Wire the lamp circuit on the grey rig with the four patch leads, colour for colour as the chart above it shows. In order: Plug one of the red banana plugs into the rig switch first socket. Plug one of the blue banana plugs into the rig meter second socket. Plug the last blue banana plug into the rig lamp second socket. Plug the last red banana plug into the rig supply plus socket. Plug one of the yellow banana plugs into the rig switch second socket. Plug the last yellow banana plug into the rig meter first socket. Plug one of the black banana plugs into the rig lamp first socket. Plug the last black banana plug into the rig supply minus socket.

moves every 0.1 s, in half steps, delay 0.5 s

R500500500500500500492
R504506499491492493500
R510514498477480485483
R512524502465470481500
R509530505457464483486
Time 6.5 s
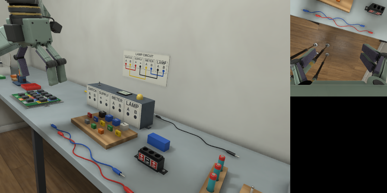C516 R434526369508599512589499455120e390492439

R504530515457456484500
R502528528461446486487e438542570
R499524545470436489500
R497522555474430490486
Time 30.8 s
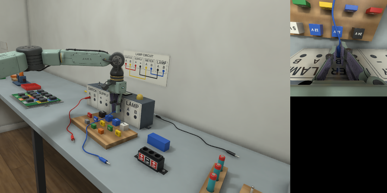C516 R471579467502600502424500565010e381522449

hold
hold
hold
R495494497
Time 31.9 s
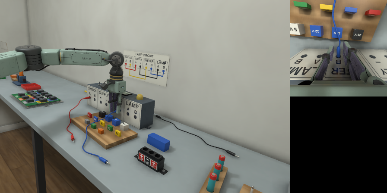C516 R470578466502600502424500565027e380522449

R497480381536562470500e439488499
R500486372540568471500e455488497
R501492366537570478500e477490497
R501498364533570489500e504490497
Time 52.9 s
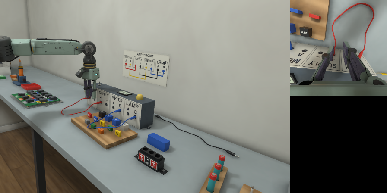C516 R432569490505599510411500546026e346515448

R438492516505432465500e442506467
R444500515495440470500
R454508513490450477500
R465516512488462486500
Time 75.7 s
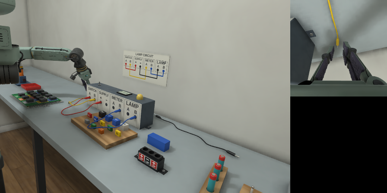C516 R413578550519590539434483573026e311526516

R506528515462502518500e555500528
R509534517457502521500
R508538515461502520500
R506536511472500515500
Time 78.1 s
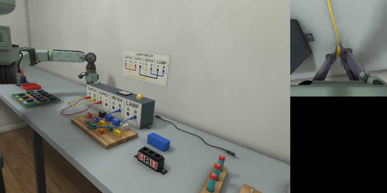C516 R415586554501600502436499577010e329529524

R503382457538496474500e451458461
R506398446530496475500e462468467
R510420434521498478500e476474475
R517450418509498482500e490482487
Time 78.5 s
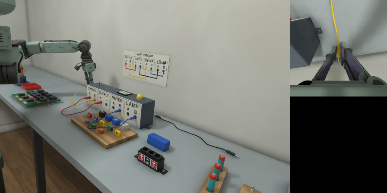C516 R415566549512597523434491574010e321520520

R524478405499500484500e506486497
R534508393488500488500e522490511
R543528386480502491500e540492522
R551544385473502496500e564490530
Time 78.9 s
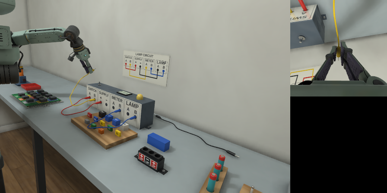C516 R416543539528584547430485569010e311510512

R554550390468500503500e582484534
R556554392464498514500e615502549
R560558391463498520500e640516551
R562560395466498526500
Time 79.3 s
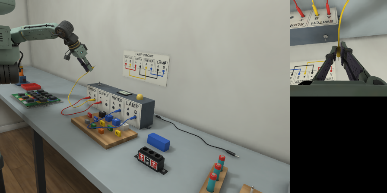C516 R421540519536581545428493569010e311506510

R565562401470498529500
R565562413480496525500e658522514
R565566425487496520500e647540507
R559570440490496516500e621538497
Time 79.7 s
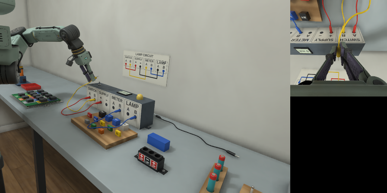C516 R432550496532591527428505569010e328504518

R550566458492498513500e590526490
R535554478493498509500
R523544494493498505500
R514532502492500503500
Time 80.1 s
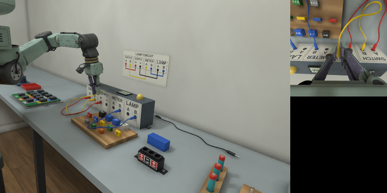C516 R445563477513599510425503566010e360506523

R507520503494500503500
hold
hold
hold
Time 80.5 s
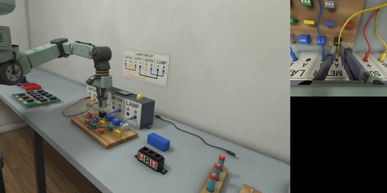C516 R455575469504600505423499564010e380513522

R500500502
hold
R503500504
R503500506
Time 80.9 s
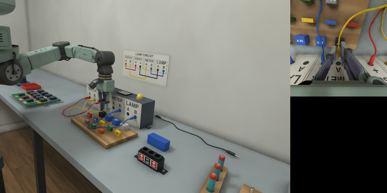C516 R456579469502600502423500564010e382517522

R505500507498500502500
R507500509
R507500509
R507500509
R507500509
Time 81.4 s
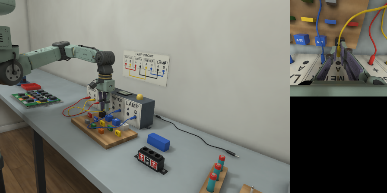C516 R456579470502600502423500564010e382517522

R509500509
R508500511
R508500511
R508500513
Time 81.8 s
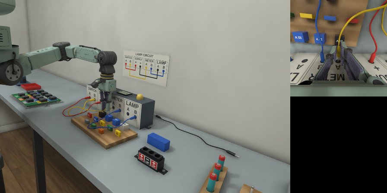C516 R458579472501600501423500564010e383517522

R510502513
R510502513
R510502515
R512502514
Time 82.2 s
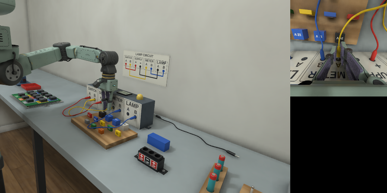C516 R459579473501600501424500565010e383518522

R512502514
R510502513
hold
hold
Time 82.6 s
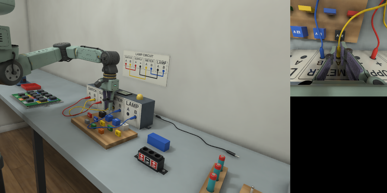C516 R460579474500600501424500565010e383518522

hold
R503502506e498490498
R498502498
R496502499
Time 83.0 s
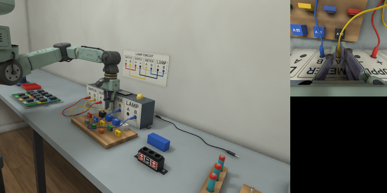C516 R461579475500600500424500564010e384519522

hold
hold
hold
hold
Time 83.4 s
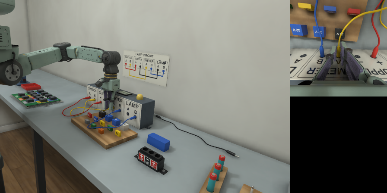C516 R461579475500600501423500564010e384518522

hold
hold
hold
hold
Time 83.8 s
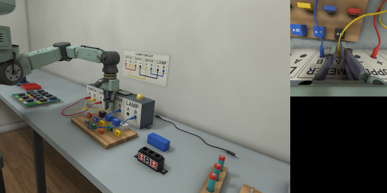C516 R461579475501600501424500564010e383517522

hold
hold
hold
hold
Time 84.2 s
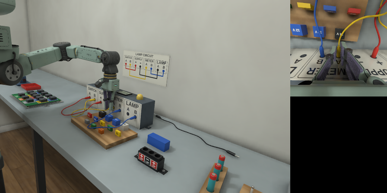C516 R461579475501600501424500564010e383517522

hold
R500500500500500500500
hold
hold
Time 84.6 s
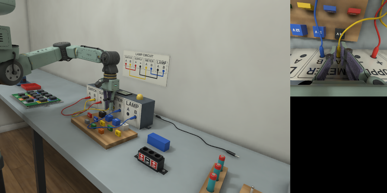C516 R461579475502600501423500564010e383517522

hold
R500500500500500500516
hold
hold
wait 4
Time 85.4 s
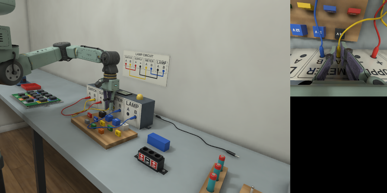C516 R461579475501600501424500564013e383518522

hold
R495494497
R493486493
R488472488500498500500
R485458484500494500500
R485434480501488496500
R485416480503480491500e480450491
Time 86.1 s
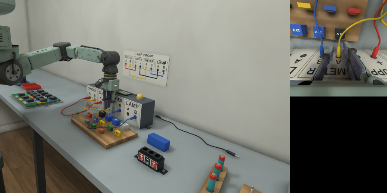C516 R461579475502600501424500564027e383518522

R489396480503470481500e468436487
R494390485504462473500e463454494
R503394506504454461500e456480503
R515412528503450453500
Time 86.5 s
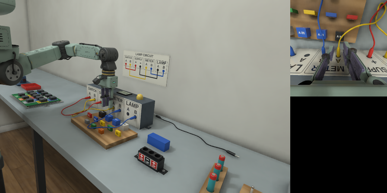C516 R459574473502600501422501563027e382515522

R529434558502448449500
R541456581502452451500
R551478603498452462500
R555494617490452475500e477516508
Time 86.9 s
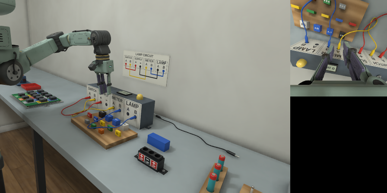C516 R456554469514599505412510547027e376504520

R553510619483452493500e505512503
R548524614479452505500e531512501
R544546602474452514500e549520502
R539566591472452517500e557524501
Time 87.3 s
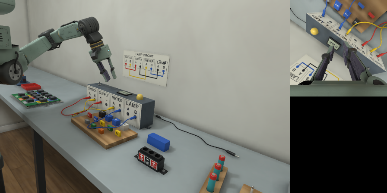C516 R461539479542589517410540515027e365503522

R533586578474454516500e553534502
R525592557480462513500e543540503
R518586540485472510500e533538503
R513572528491480507500
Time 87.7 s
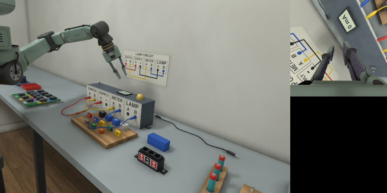C516 R472540502542588523414547479027e365506523

R506550515495490505500
R505528505496496503500
R502514500
R500504500
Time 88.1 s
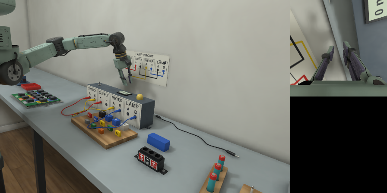C516 R479555518526595516421531446027e375513523

hold
hold
hold
B499497500
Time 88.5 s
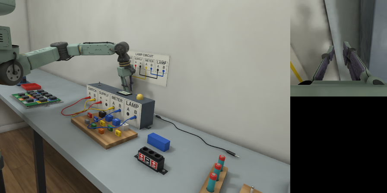C516 R481566522520597513426524437027e379518523

B498491500
B497484500
B496477500
B495471500
B494466500
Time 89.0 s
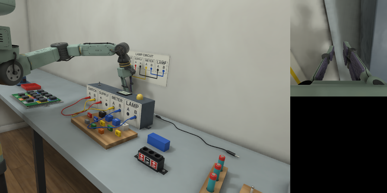C516 R481567522520597513426524437027e379518524

B493463500
B492460500
B492458500
B491457500
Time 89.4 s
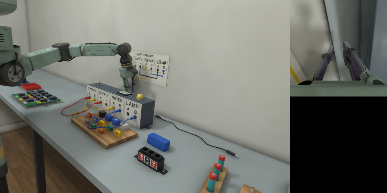C516 R485567519520597513426524437027e384518520

B492458500
B492459500
B493461500
B493465500
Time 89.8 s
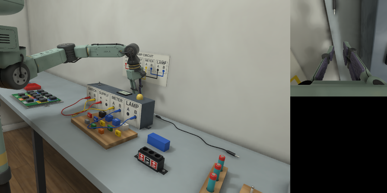C516 R497567509520597513426524437027e395518510

B494469500
B495474501
B496480500
B497487500
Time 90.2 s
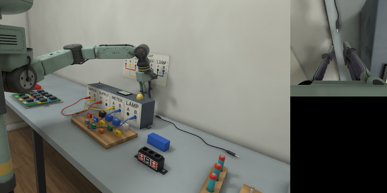C516 R511567497520597513426524437027e409518498

hold
hold
hold
hold
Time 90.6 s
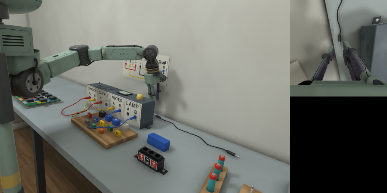C516 R521567489520597514426524437027e419518490

hold
hold
hold
R502512502498500502500
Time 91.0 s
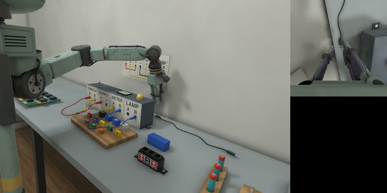C516 R524567486520597514426524437027e422518488

R507526503497500505500
R511548506495500509500
R513564508494502511500
R515574508494502513500e537530492
R515574508494500511500
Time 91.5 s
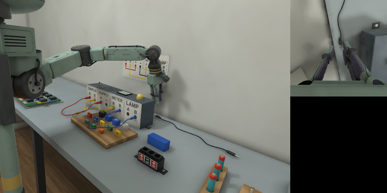C516 R523567487520597513426524437027e422518488

R511560506495500509500
R505548503
R502530502
R502516500500500500473
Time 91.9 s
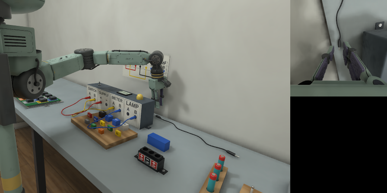C516 R525575488515598510425518437027e426523487

R500506500
R500504500
hold
hold
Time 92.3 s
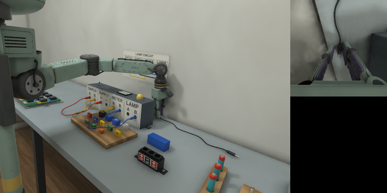C516 R528588489508599506423510437027e432529486

hold
hold
hold
R500492500
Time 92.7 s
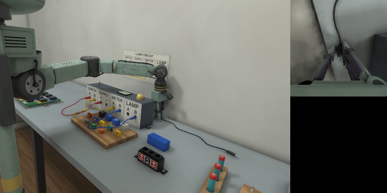C516 R528591489508599506423510437016e432531486

R500482498
R503464491502504498500
R509450480503510495500e502472498
R517432465506516497500e509456491
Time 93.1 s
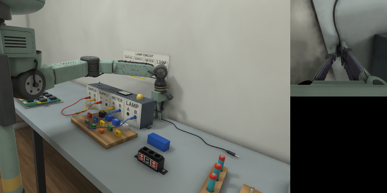C516 R528591489508599506423510437011e432531486

R522418448506522497500
R526412431507530495500
R524410421509536491500
R514408411514540484500e493450491
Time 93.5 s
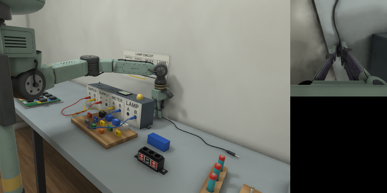C516 R528587488509599507423511437011e432529486

R496414413519540477500
R474422415523540468500
R452428416526540461500
R428444428527538465500e402478521
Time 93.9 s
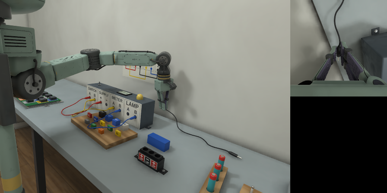C516 R532572479513599509415516450011e435521484

R409458437526536474500e398484518
R393476448524534488500e401488512
R384488458522534501500e406494507
R379500466521534517500e416496505
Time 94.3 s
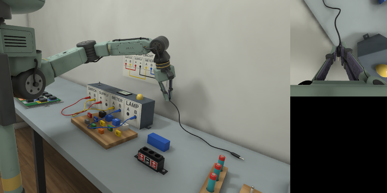C516 R532554460533593516409535480011e429511484

R381514474517534530500e430500503
R393536489510534541500e452508502
R405556503505534548500e466516503
R426578520502534550500e485528506
